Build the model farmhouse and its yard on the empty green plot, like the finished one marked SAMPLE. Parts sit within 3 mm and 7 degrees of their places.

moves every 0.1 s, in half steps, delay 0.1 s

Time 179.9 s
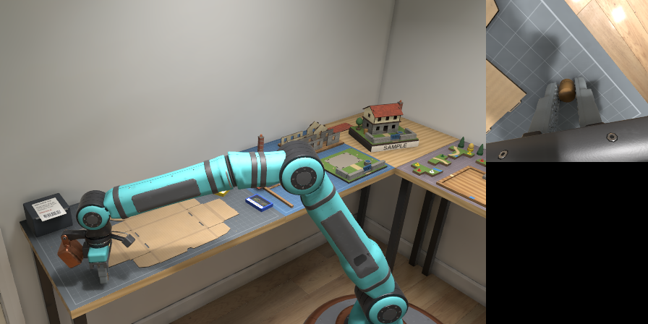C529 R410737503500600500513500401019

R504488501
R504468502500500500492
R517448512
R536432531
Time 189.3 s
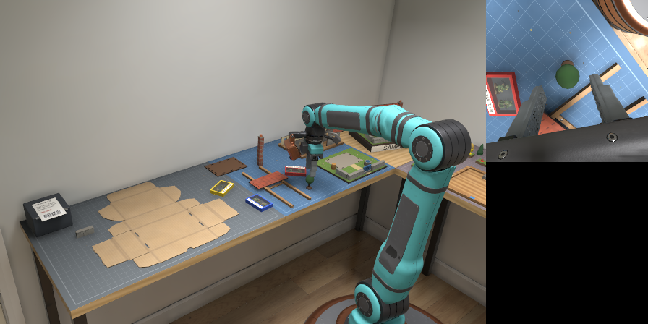C529 R573721636500600500513500401055

hold
R500508498
R500520498
R500534498
R502540498
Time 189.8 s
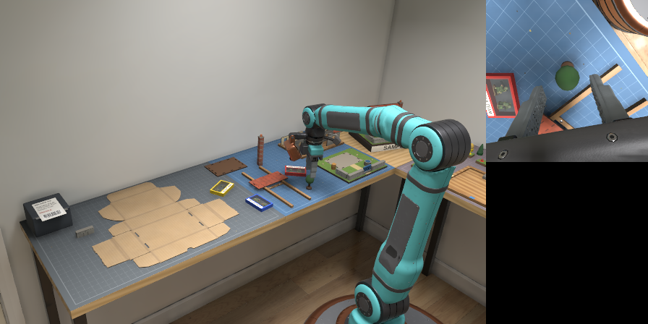C529 R573723636500600500513500401055

R502538498
R502534496
R500522498
R500514498
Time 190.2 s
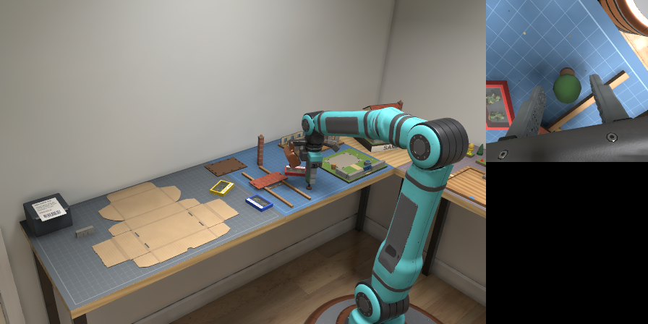C529 R573730636500600500513500401055

R500506498
hold
hold
hold
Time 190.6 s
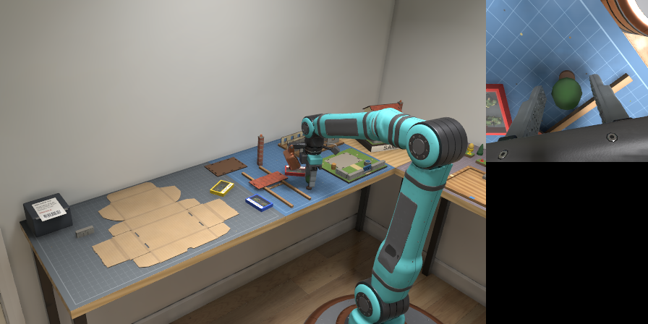C529 R573731636500600500513500401055

R500498498500500500471
hold
hold
hold
R502488500
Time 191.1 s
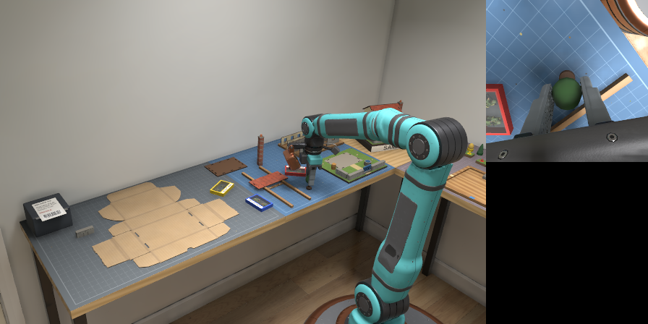C529 R573731636500600500513500401033

R502474500500500500491
R506458513
R516450534
R530452564
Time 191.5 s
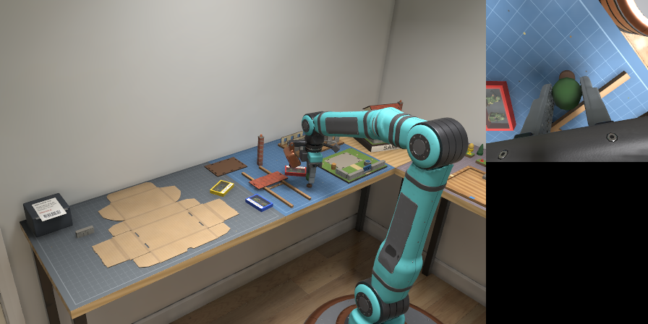C529 R574727637500600500513500401033

R542462594
R552472616
R556480626
R558486628
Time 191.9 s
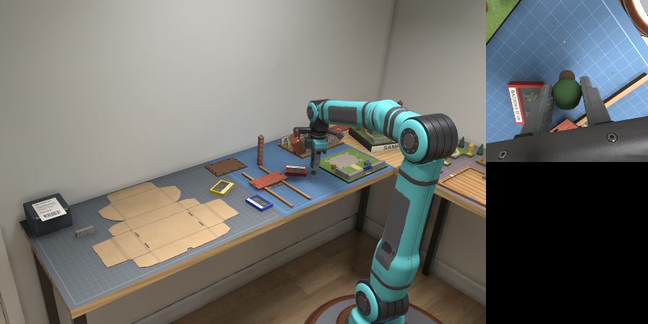C529 R581721654500600500513500401033

R558492628
R554504618
R546518599
R532530569
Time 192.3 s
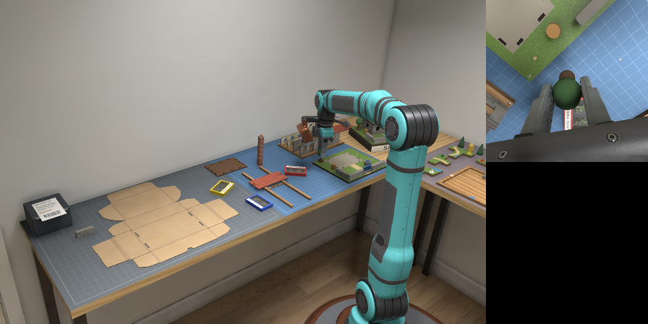C529 R590720675500600499513499401033

R517538538
R506532515
R502520502
hold
